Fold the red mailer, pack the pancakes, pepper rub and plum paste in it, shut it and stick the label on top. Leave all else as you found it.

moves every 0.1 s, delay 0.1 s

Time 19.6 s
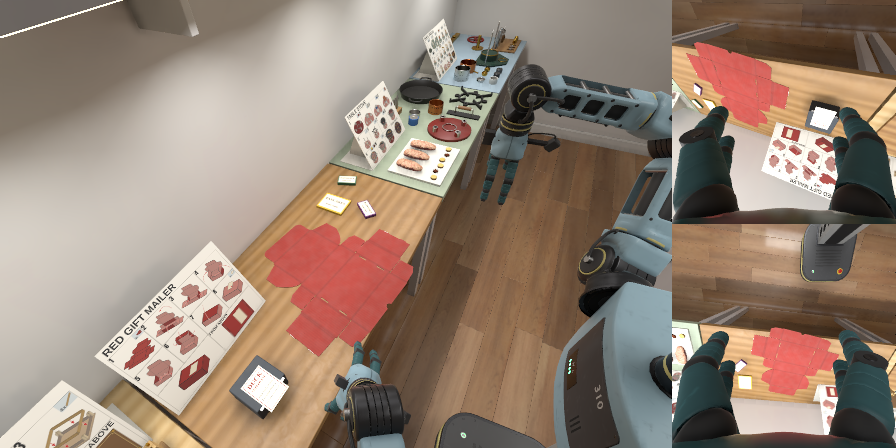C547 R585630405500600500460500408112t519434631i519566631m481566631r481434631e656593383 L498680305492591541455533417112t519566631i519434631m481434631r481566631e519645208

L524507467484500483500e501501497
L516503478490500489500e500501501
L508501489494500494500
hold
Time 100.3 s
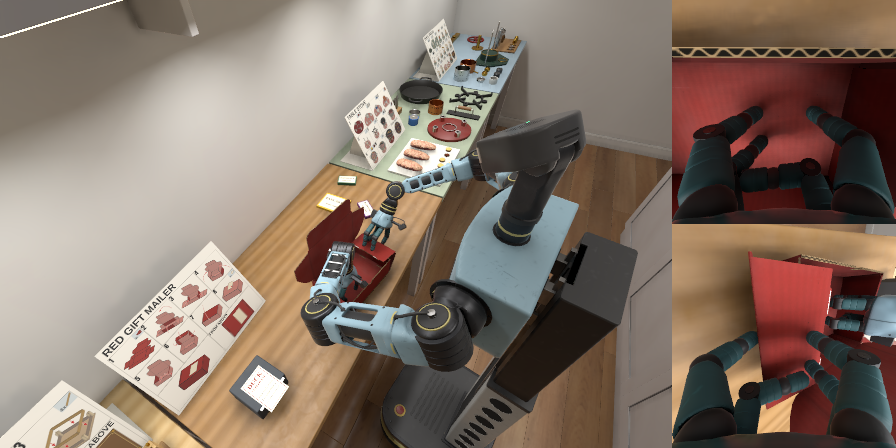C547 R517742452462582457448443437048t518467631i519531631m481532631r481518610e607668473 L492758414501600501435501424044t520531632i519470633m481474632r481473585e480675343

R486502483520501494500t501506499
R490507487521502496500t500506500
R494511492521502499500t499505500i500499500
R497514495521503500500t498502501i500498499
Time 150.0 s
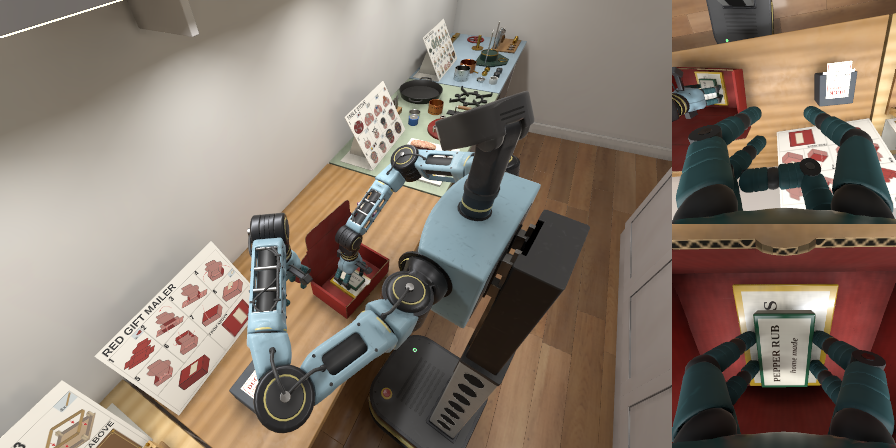C547 R496755425500600500435500424062t519461631i519539631m481539631r481461631e547662468 L458675364500600500436500423043t519528632i519469631m481472631r481473585e469640292

Rm500503500r500496500
Rr500499500
Rr500501500
R501493500
R501481500
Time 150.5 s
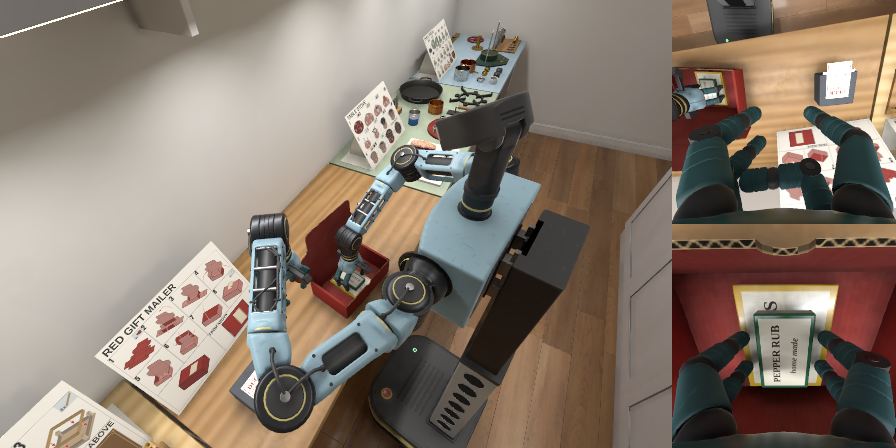C547 R496755425500600500435500424070t519457631i519543631m481543631r481456631e547661468 L458675364500600500436500423043t519528632i519469631m481472631r481473585e469640292

R501465500
R502452500
R506447503e505469514
R513449509500500499500
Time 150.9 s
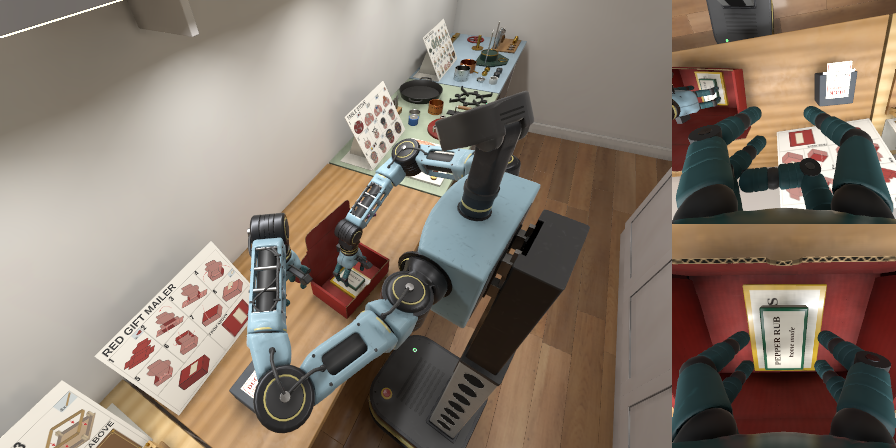C547 R496743425499600500435499424070t519457631i519543631m481543631r481457631e549654472 L458675364501600500436500423043t519528632i519469631m481472631r481473585e469640292

R524459517
R536471527
R547481534
R552486537
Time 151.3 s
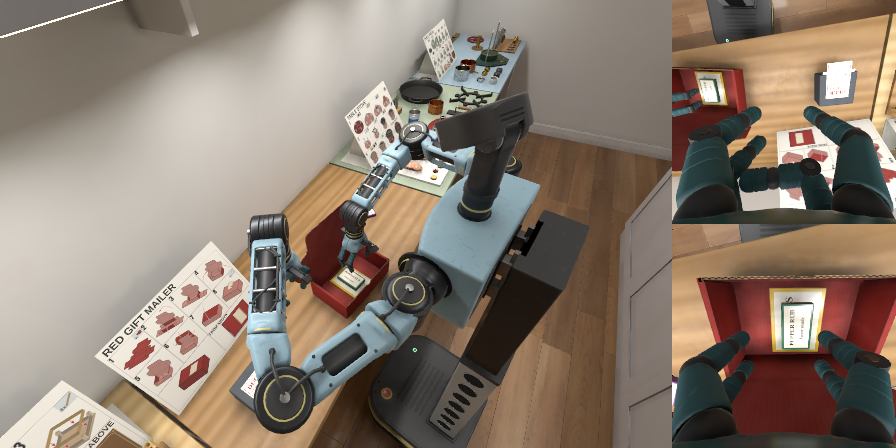C547 R504729431499600500435500424070t519457631i519543631m481543631r481457631e559645482 L458675364501600500436500423043t519528632i519469631m481472631r481473585e469640292

R553487537e555485530
R553487537e556485524
R553487537
R553488537
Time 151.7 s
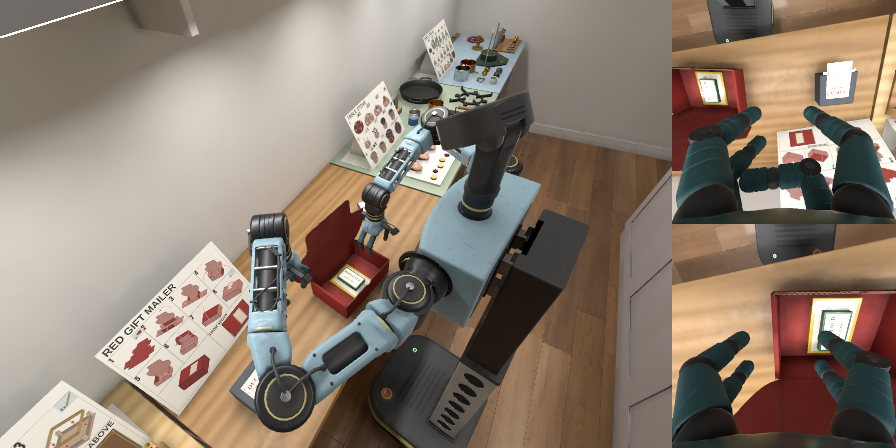C547 R522724444499600500435499424070t519457631i519543631m481543631r481457631e580640492 L458675364501600500436500423043t519528632i519469631m481472631r481473585e470640291

R543490531
R527494519
hold
hold
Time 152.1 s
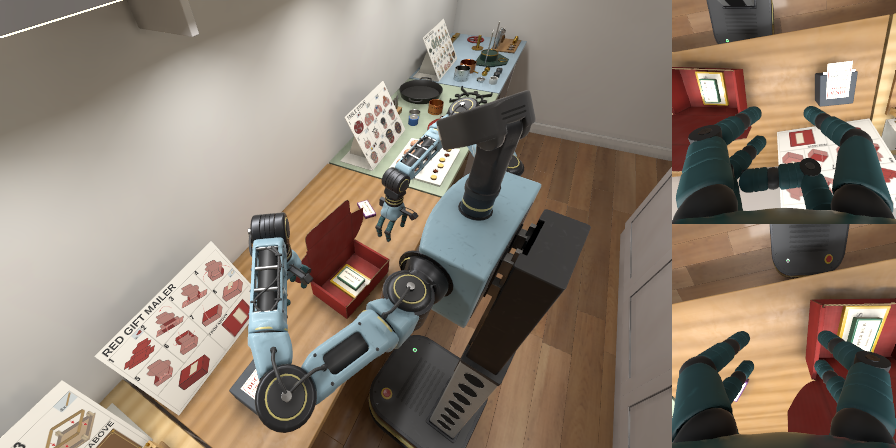C547 R536721454499600500435499424070t519457631i519543631m481543631r481457631e595639494 L459675365500600500436500423043t519528632i519469631m481472631r481473585e470640291

hold
hold
hold
hold
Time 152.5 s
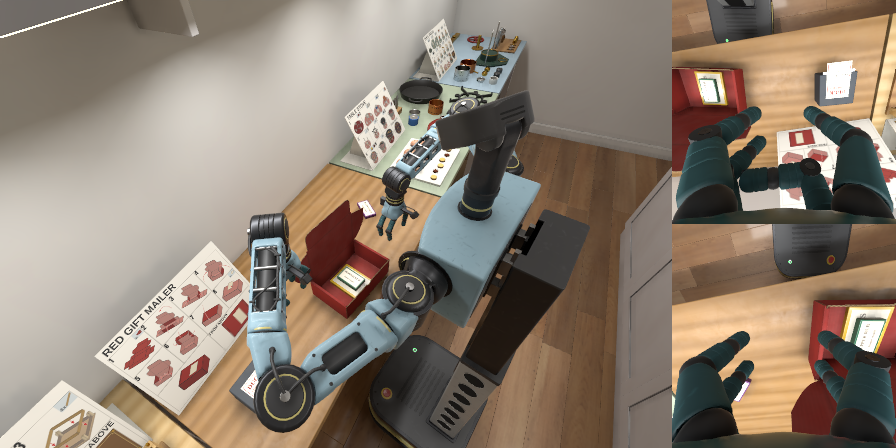C547 R535721454500600500435500424070t519457631i519543631m481543631r481457631e595639494 L458675364501600500436500423043t519528632i519469631m481472631r481473585e470640291

B501500501
B503501502
hold
hold
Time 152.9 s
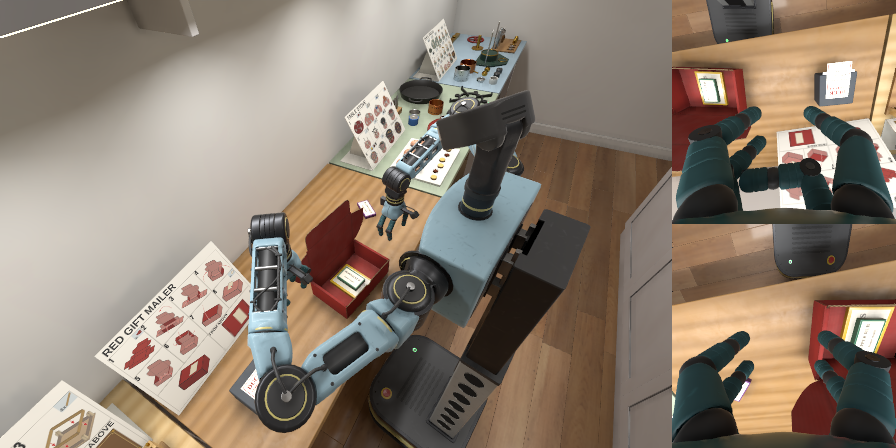C547 R535721454500600500435500424070t519457631i519543631m481543631r481457631e593639494 L458675364500600500437500423043t519528632i519469631m481472631r481473585e469640291

hold
hold
hold
hold
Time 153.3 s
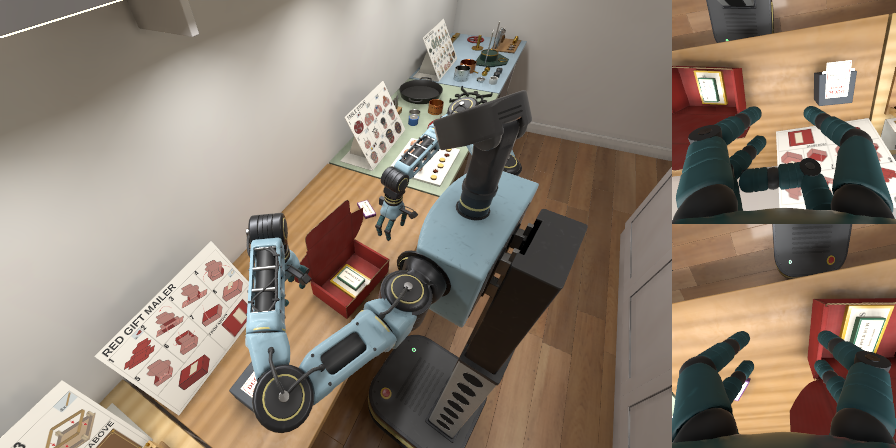C547 R535721454500600500435500424070t519457631i519543631m481543631r481457631e594639494 L458675364500600500437500423043t519528632i519469631m481472631r481473585e469640291

hold
hold
hold
hold
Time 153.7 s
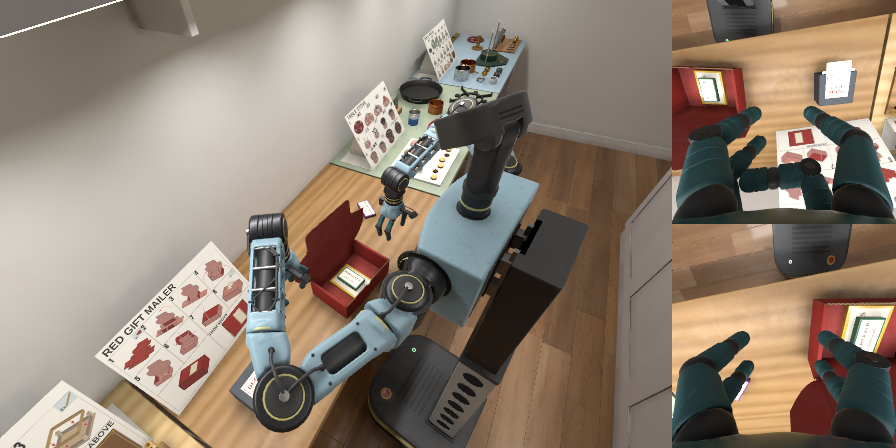C547 R534721454500600500435500424070t519457631i519543631m481543631r481457631e593639494 L457675364501600500437500423043t519528632i519469631m481472631r481473585e469640291

R502507522500505500500t500497500i500503500m500503500r500497500
R503515544500510500500
R502521561500514500500
R499522564500514500500m500501500
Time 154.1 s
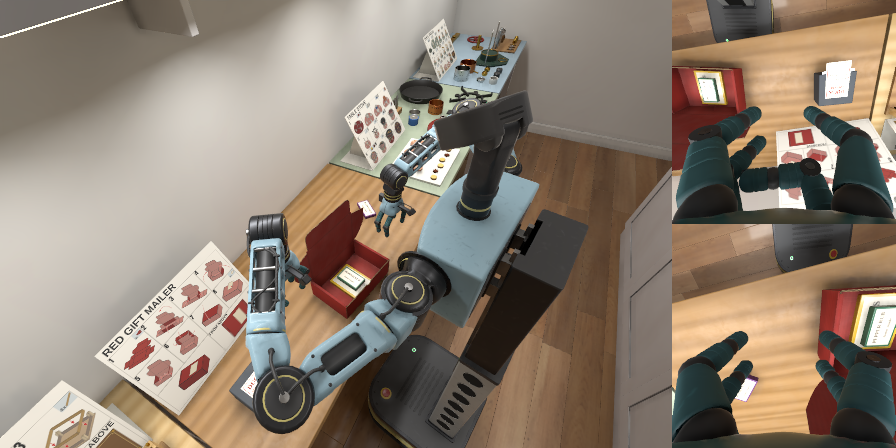C547 R535724463500600500430500429075t519454631i519545631m481545631r481455631e597640495 L457675364500600500437500423043t519528632i519469631m481472631r481473585e469640291

R492521563501514501500
R484521561501514501500e491504501
R479520560501514500500
R475520560501515500500
